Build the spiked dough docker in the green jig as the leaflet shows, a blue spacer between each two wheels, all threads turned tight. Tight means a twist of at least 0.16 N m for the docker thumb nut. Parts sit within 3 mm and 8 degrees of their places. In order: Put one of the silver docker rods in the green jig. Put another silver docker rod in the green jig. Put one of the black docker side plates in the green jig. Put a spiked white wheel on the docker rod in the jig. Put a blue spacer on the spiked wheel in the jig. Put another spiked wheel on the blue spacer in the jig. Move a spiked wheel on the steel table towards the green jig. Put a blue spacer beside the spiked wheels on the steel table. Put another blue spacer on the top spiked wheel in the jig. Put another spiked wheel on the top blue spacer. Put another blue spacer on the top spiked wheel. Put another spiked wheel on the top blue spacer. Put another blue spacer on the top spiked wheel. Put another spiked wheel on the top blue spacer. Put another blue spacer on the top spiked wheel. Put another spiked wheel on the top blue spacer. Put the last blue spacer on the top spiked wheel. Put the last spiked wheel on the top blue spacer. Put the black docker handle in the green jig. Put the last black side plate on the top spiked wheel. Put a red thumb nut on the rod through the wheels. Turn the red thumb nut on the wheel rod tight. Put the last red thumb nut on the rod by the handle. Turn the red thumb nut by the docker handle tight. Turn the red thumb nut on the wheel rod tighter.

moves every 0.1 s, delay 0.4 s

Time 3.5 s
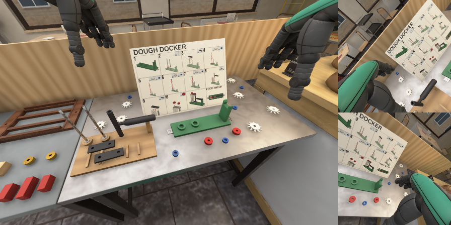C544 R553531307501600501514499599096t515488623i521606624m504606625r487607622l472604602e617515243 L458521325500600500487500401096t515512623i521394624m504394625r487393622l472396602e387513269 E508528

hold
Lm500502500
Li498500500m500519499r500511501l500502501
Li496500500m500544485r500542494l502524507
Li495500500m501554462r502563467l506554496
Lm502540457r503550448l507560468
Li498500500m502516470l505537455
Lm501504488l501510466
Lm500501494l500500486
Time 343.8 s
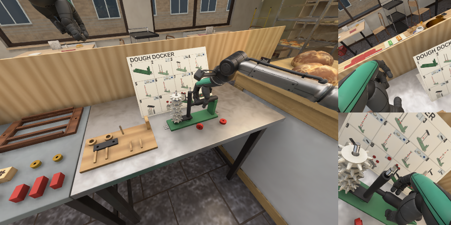C540 R532580365498600498465501594042t515518624i523575626m506576626r490540563l478539558e590538274 L434515360524597509535500406030t516484607i516422608m507457574r490460566l479461559e389515274 E510524

R500487500
hold
hold
R511501495 L499507495500500501500t501499500i500501500
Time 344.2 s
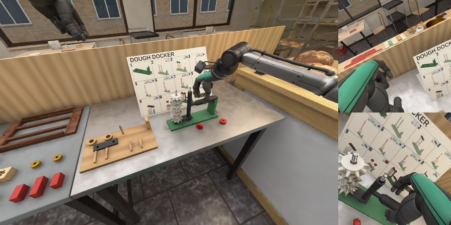C540 R532572365498600498465501594043t515518624i523575626m506576626r490540566l478539559e589533274 L434515360524597509535500406030t516484607i516422608m507457574r490460566l479461559e389515274 E510524

R523502489 L498517490t500499500
R536503482 L496529484499500502500t500496499i500503499m500500499r500500499l500499499e485512485
R544504479 L495537479499500503500t500497499i499501499m500500501r499500500l500499500e481516479
R546505478500500500500 L494544475499499503500t500497499i500503499m500499500e480518475
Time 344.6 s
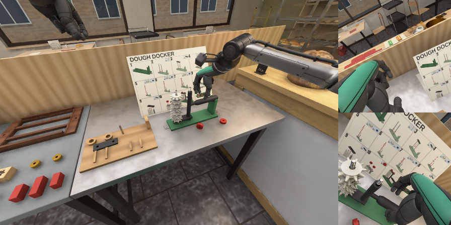C540 R532570365498600498465501594043t515518624i523575626m506576626r490540566l478539559e591533273 L434515360524597509535500406030t516484607i516422608m507457574r490460566l479461559e389516274 E510524

R541504480 L494547474498499503500t501500500i500501500m500500501r500500501l500500501
R529502486 L494548474498500503500t500499500i500502500m499500500
R518502491 L494548475498500502500t500501500i500500501
R508501496 L493548475498499502500
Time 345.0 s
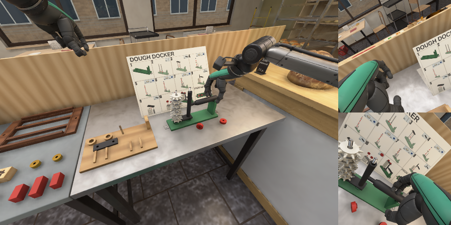C540 R548571357498600498465501594043t515518624i523575626m506576626r490540566l478539559e604535263 L432529353521597509536501407026t516481606i516424607m507457574r490460565l478460559e381523265 E510524

L493548474498499503500
L494548474498500503500m501500500
L494547474499500503500
L494548474499499503500
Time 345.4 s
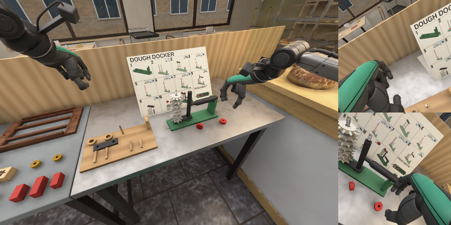C540 R559573352498600498465501594043t515518624i523575626m506576626r490540566l478539559e609536257 L430549342517598507537500407025t516481606i516426608m506457574r490460566l478461560e375531254 E510524

L494547475498499503500e495509475
Re501498499 L495546477498500503500t500499500e497509479
L496544481499500503500
L498537488
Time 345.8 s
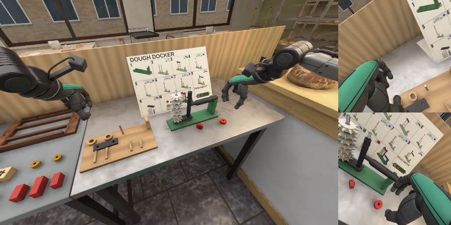C540 R560573352498600498465501594043t515518624i523575626m506576626r490540566l478539559e609536257 L427570331512599506537501407025t516481606i516425608m506457574r490460566l478461560e371535242 E510524

L498531494
L499518498
hold
hold
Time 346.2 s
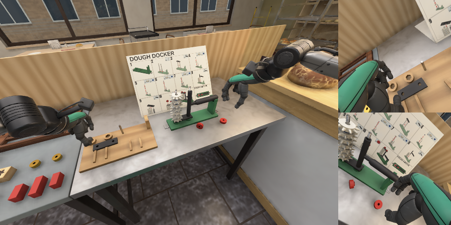C540 R559572352498600498465501594043t515518624i523575626m506576626r490540566l478539559e609535257 L425589321508600504538501407025t516480606i516425608m507457574r490460566l478461560e370538234 E510524

hold
hold
L501508506
L502515510499499500500
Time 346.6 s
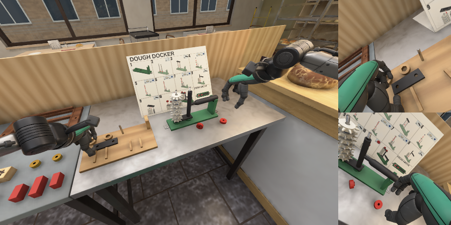C540 R559572352498600498465501594043t515518624i523575626m506576626r490540566l478539559e609535257 L424595320508600504538501407024t516480606i516425608m507457574r490460566l478461560e370537234 E510524

L501518508
L500515504
L500509500
hold
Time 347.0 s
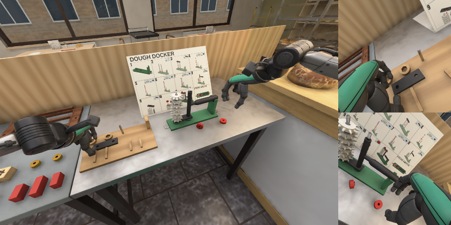C540 R559572352498600498465501594043t515518624i523575626m506576626r490540566l478539559e609535257 L425597322508600504538501407024t516480606i516425608m507457574r490460566l478461560e371537238 E510524

hold
hold
Lt501496500i501506500
Lt501490500i501511500
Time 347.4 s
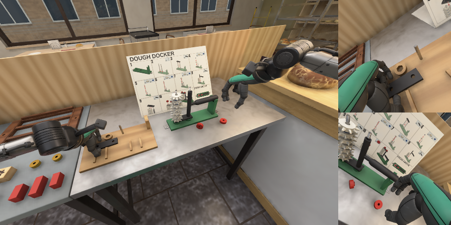C540 R559572352498600498465501594043t515518624i523575626m506576626r490540566l478539559e610535257 L425603324508600503538500408024t516480606i516425608m507457574r490460566l478461560e371537239 E510524

Lt501490500i501511500
Lt501492500i501505500
L500500500t500502499i501502498r500500499
Lt500499498i501506496m500500497r500500497l501500498
Lt500495497i501509495
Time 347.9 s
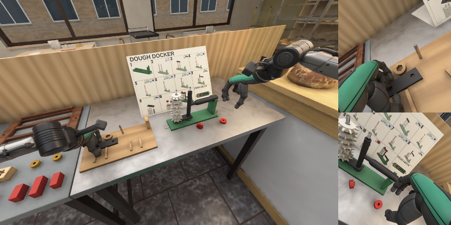C540 R559572352498600498465501594043t515518624i523575626m506576626r490540566l478539559e609535257 L425603323508600503538500408015t517475606i517433608m507457574r490460566l478461560e371537239 E510524

Lm500500497r500500497l501500497
Lt501491497i502510497m500500497r500500497
Lm500500497r500500497l501500498
Lm500500497r500500497l500500498
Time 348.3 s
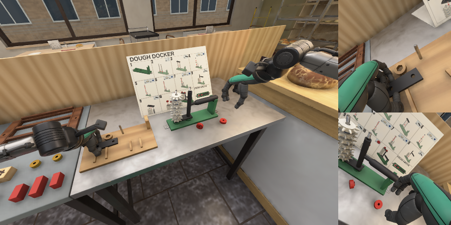C540 R559572352498600498465501594043t515518624i523575626m506576626r490540566l478539559e609535257 L425603323508600503538500408015t517475606i518434607m507457573r490460564l479461559e371537239 E510524

Lt500492497m500500497r500500497l500500498
hold
L500495500i501511495m500500497r500499497l500499498
L501486500
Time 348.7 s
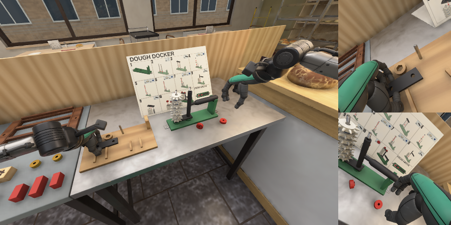C540 R559572352498600498465501594043t515518624i523575626m506576626r490540566l478539559e609535257 L425603324508600503538500408014t518474607i518434608m507456569r490460561l479461556e371537239 E510524

L508477502
L519474504501501499500m500499498r499499499l500499498
L530473508
R501500500 L538472510500500499500
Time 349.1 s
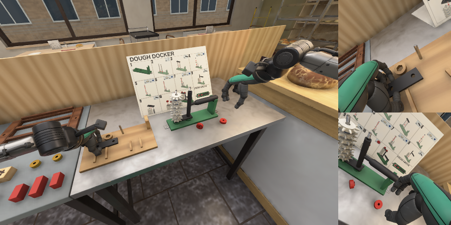C540 R559572352498600498465501594043t515518624i523575626m506576626r490540566l478539559e609535257 L425601323508600503538500408014t518474607i517434608m507456565r490459558l479460553e371537239 E510524

L542471511500500498500r500498499
L543471511500501498500e516486544
L544470510e520484544
L543470510501501499500e524483542
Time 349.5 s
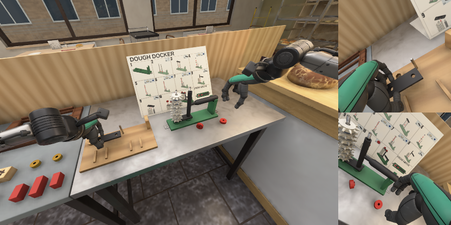C540 R559572352498600498465501594043t515518624i523575626m506576626r490540566l478539559e610535257 L434590326509600504538500407015t518474607i517434608m507455563r490458556l478459551e373536250 E510524

L544472510501501498500
L543471511501501498500
L543470511
L543470511501501498500
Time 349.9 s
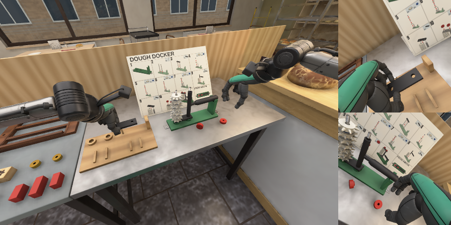C540 R560573352498600498465501594043t515518624i523575626m506576626r490540566l478539559e610535257 L453578331511599504537500407015t518474607i517434608m507455563r490457556l478459551e382530268 E510524

L544472512501501498500e534482527
L543475516501501498500
L541479523501501498500
L539486531501501498500
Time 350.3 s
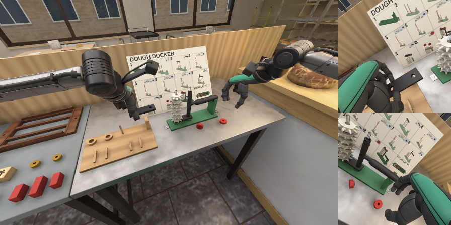C540 R560572352498600498465501594043t515518624i523575626m506576626r490540566l478539559e610535257 L471566336513599505536500407015t518474607i517434608m507455563r490457556l478459551e395523283 E510524

L534492536501501498500
L529497538e535496514
L522502533501500498500
L514508523
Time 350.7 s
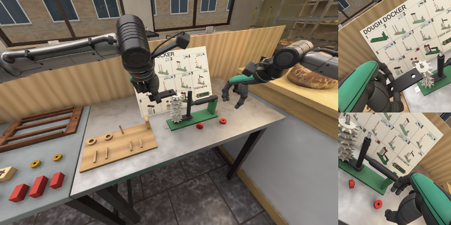C540 R560573352498600498465501594043t515518624i523575626m506576626r490540566l478539559e609535257 L489556344516599506535500406015t518474607i517434608m507455563r490457556l478459551e411518293 E510524

L506510512502500499500
L501506505
hold
hold
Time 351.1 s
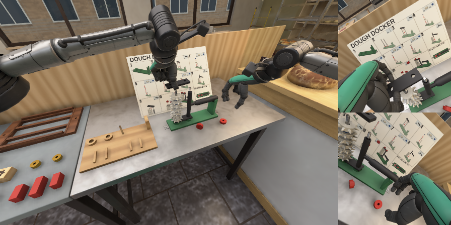C540 R560573352498600498465501594043t515518624i523575626m506576626r490540566l478539559e609535257 L501556358518598505534499406015t518474607i517434608m507455563r490457556l478459551e423518298 E510524

hold
L503499495499501502500
L506499490498502505500t499491496i502510496
L507499489498501506500
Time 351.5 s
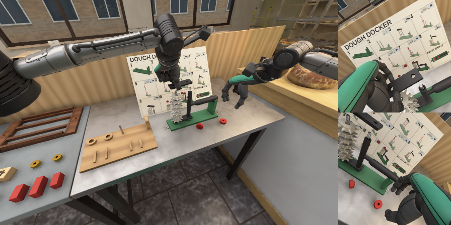C540 R560573352498600498465501594043t515518624i523575626m506576626r490540566l478539559e610535257 L502558360518598507534500406015t518474607i517434608m507455563r490457556l478459551e424519298 E510524

L506500492498501505500
L503500495
hold
hold
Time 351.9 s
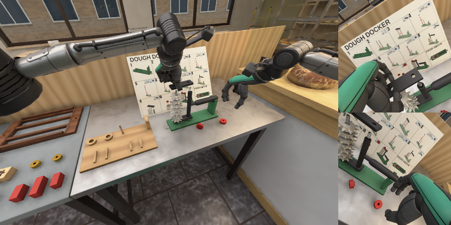C540 R560573352498600498465501594043t515518624i523575626m506576626r490540566l478539559e610535257 L504558358514599505533500405015t517474607i517434608m507455563r490457556l478459551e427518298 E510524

L500499500
hold
L501500500500498497500
L500501500501496495500
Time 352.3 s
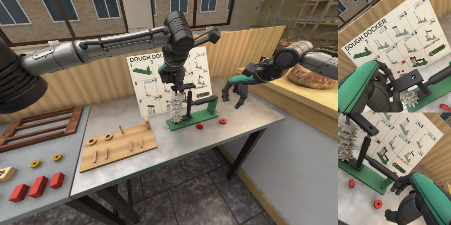C540 R560573352498600498465501594043t515518624i523575626m506576626r490540566l478539559e610535257 L504558356511599503532500405015t516474607i518434609m507455563r490457556l478459551e428517299 E510524

L500504500501497496500
L500505500
L500506500
L500505499
L500505499
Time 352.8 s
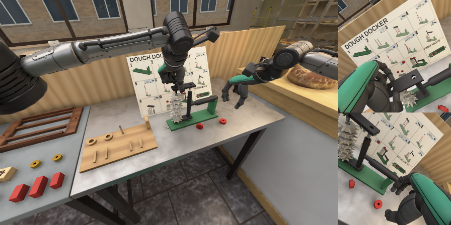C540 R560573352498600498465501594043t515518624i523575626m506576626r490540566l478539559e609535257 L505559356515599505535499406015t516474607i518434609m507455563r490457556l478459551e427518299 E510524

L500505500
L500505500
hold
hold
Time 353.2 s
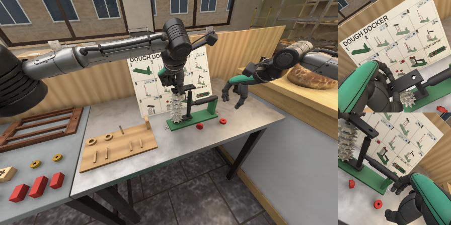C540 R560573352498600498465501594043t515518624i523575626m506576626r490540566l478539559e609535257 L505561356516599505535499407015t516474607i518434609m507455563r490457556l478459551e426520299 E510524

hold
L500502499
L500505500
hold
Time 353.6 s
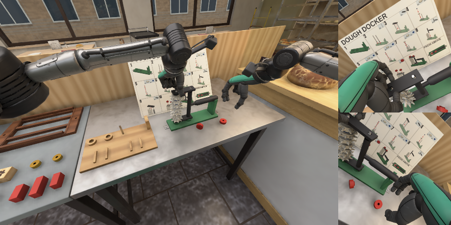C540 R560573352498600498465501594043t515518624i523575626m506576626r490540566l478539559e609535257 L505563356516599505535499406015t516474607i518434609m507455563r490457556l478459551e426520299 E510524

hold
L500499499
hold
hold
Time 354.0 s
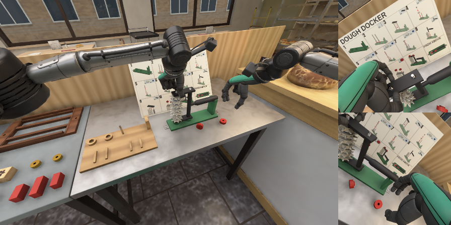C540 R560573352498600498465501594043t515518624i523575626m506576626r490540566l478539559e609535257 L505564356516599505535499406015t516474607i518434609m507455563r490457556l478459551e426521299 E510524

Lt501494497i501508497
Lt500498499i500503499
Lt500501500i500499500
Lt499502500
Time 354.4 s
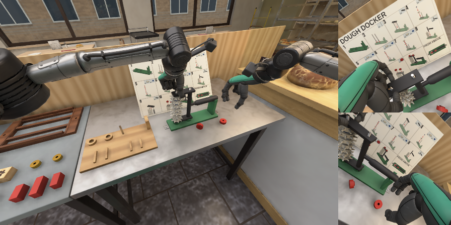C540 R560573352498600498465501594043t515518624i523575626m506576626r490540566l478539559e609535257 L505564356516599505535499406015t516474607i518434609m507455563r490457556l478459551e426521299 E510524

Lt499503500i500498500
Li500497500
Lt500506500i499492500m500501505r500502504l500500503
Lt500504499i499494499m500502507r500501503l500501503
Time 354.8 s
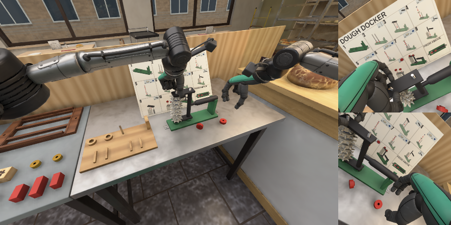C540 R560573352498600498465501594043t515518624i523575626m506576626r490540566l478539559e609535257 L505564356516599505535499406016t517475607i518433609m507455563r490457556l478459551e426521299 E510524

Lm500501507r500502507l501502506
Lm500500506r500501504l500501503
L499499500r500500504l500500502
L499493500m500499503r500500502l500500502
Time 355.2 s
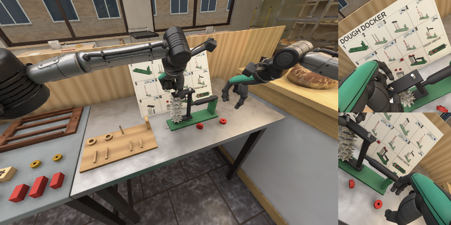C540 R560573352498600498465501594043t515518624i523575626m506576626r490540566l478539559e609535257 L505564356516599505535499406024t516481607i517426608m507457567r490458559l478459553e426521299 E510524

L498487499r500500502e499492498
L498483499r500500502e500491498
L499484499r500500502l501500501e500492498
L500489499r500501501l501500501
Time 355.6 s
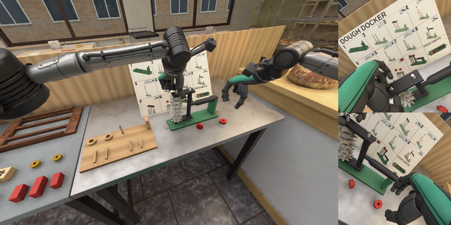C540 R560573352498600498465501594043t515518624i523575626m506576626r490540566l478539559e609535257 L505563356516599505535499407025t516481606i516426608m507457573r490459564l478460557e426521299 E510524

hold
hold
hold
Rt500499500i500502500m500499499
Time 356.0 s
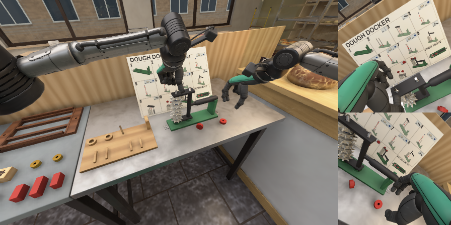C540 R560573352498600498465501594043t515518624i523575626m506576626r490540566l478539559e609535257 L504557356516599505535499406025t516481606i516426608m507456574r490459566l479461559e426517298 E510524

Rt500493501i499509501m499490495
Rt500482501i496520501m499477480
Rt501475499i495522499m500471461
Rt501478498i494520497m501481457
Ri495511497m501493473
hold
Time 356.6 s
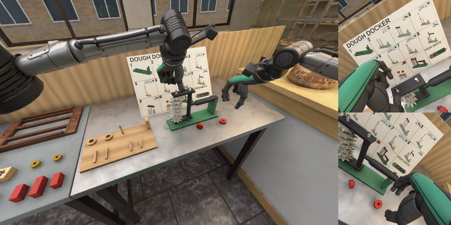C540 R560573352498600498465501594047t515514625i523582626m506568622r490540566l478539559e609535257 L504557356516599505535499406025t516481606i516426608m507456574r490460566l479460559e426517298 E510524

Rm500500497
hold
hold
hold
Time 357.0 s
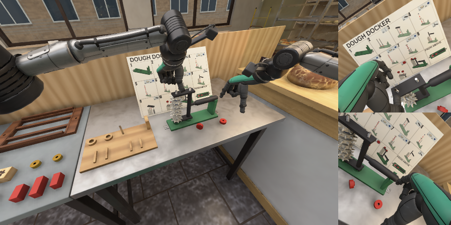C540 R560573352498600498465501594070t515489623i516605624m506544576r490540566l478539559e609535257 L504557356516599505535499406025t516481606i516426608m507456574r490460566l479460559e426517298 E510524

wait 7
R500500499500501500500t499503501i500499500 L498499499
R500504499500504500500t500510501i500494501 L491496496
R500508500501507500500t500515501i500489500 L482492491501500499500
R501513500501511499500t500512500 L470486485501500498500
R501516500501514499500t500510500i500495499 L461482480501500498500
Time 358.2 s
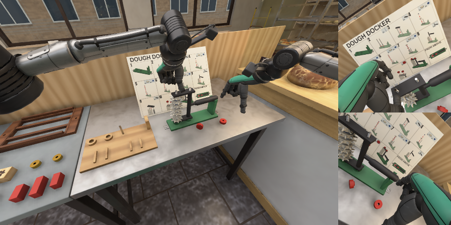C540 R560573352498600498466501594069t515489623i515602625m506544575r490540566l478539559e609535257 L504557356516599505535499406025t516481606i516426608m507456574r490460566l479460559e426517298 E510524

R501517500500515499500t500512500i500494499 L456480478501500498500
R501518499500515499500t500512500i500489500 L455480477501500498500e456498474
R501521500501513499500t500504500i500489500 L454479476500500498500
R501523500501510499500t500502500i500495500 L454479476500500498500
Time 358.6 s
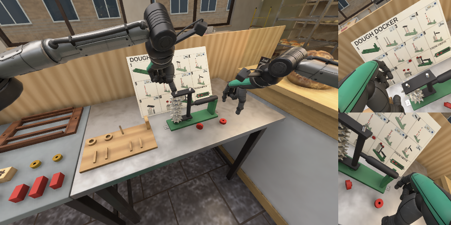C540 R560578352499600499480500598047t515505624i515590626m506544575r490540566l478539559e610537256 L493552350518598506536500407025t516481606i516426608m507456574r490460566l479460559e413517294 E510524

R500525499t500499500 L454480476500500498500
R500522500500502500500t500506499i500494499m500500499r500500499l501500499 L455480478501501498500
R500513500t500501500i500499500m500499500r500501500l501500500 L461483481
Rt500504500i500495500r500501500 L470486485500500499500
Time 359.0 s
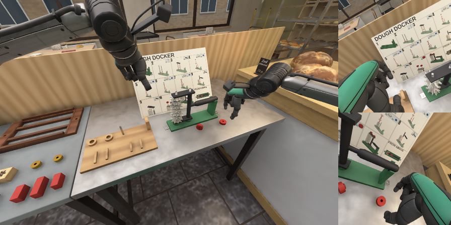C539 R561588352500600500499500600032t515514625i515578626m506544575r490540566l478539559e609540257 L474544341521597508536500407025t516481606i516425608m507456574r490460566l479460559e395518282 E510524

Rt500499500i500502500r500500501 L481491490
L489495494
Rm500501500
R500500500
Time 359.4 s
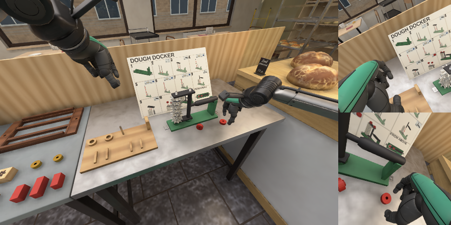C539 R561594352500600500501500600028t515517624i515576625m506543574r490541566l479539559e609542257 L458537333524597510535501406025t516481606i516425608m507456574r490460566l479460559e384522269 E510524

hold
hold
R498507504
R496514508
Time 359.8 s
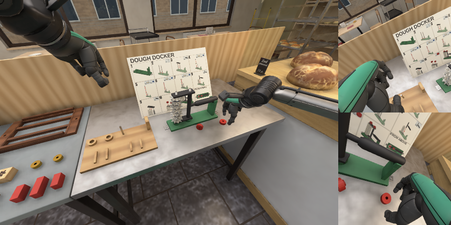C539 R561594352500600500501500600029t515516624i515577625m506544574r490540566l479539559e609542257 L455536332524597509535500406025t516481606i516425608m507456574r490460566l479460559e382523267 E510524

R496517506
R498514502
R500508500
L500499499
hold
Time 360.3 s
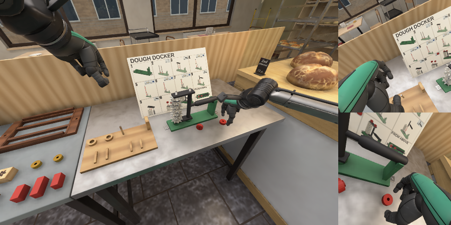C539 R560597354500600500501500600030t515516624i515577625m506544574r490540566l479539559e607544259 L455536332524597509535500406025t516481606i516425608m507456574r490460566l479460559e382523267 E510524

hold
Rt500503500i500498500
Rt500509500i500492500
Rt500512500i500489500
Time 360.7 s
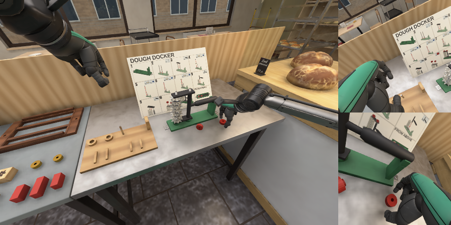C539 R559600355500600500501500600030t515516624i515577625m506544574r490540566l479539559e607545259 L455536332524597509535500406025t516481606i516425608m507456574r490460566l479460559e382523267 E510524

Rt500510500i500489500
Rt500503499i500497499m500500499r500500499
Rt500506498i501494498m500500497r500500497l500500497
Rt500507498i501494498
Rm500500497r500500497
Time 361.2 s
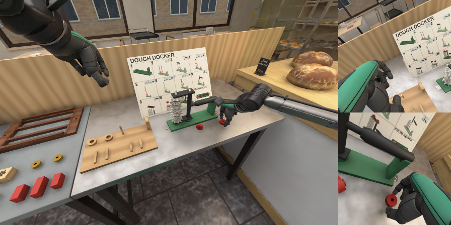C539 R559600355500600500501500600015t515526624i515568625m506544574r490540566l479539559e607545259 L455536332524597509535500406025t516481606i516425608m507456574r490460566l479460559e382523267 E510524

Rm500500497r500500497l501500498
Rt501506499i501494499m500500497r500500497l501501498
Rm500500497r500500497l501501498
R500498500m500500497r500500497l500500498
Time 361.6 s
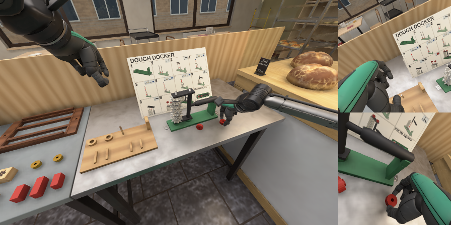C539 R559600355500600500501500600014t515527624i516567625m506544571r490540563l479539557e607545259 L455536332524597509535500406025t516481606i516425608m507456574r490460566l479460559e382523267 E510524

R500490500
R499480500t501507499i500493499m500500497r500501497l500500498e502490501
R493471500e500486504 Le499499498
R487466500
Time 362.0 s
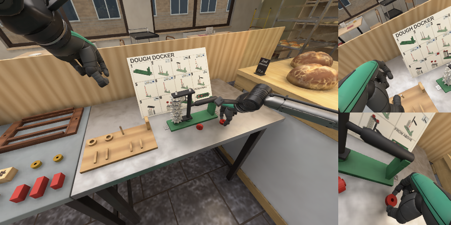C539 R559600355500600500501500600014t515527624i516567625m506544567r490540560l479540554e607545259 L455536332524597509535500406025t516481606i516425608m507456574r490460566l479460559e382523267 E510524

R480459500t501508498i501492498m500501498r499501499l500501499
R476455500
R474453500
R474453500r500502499l500501499e485478513
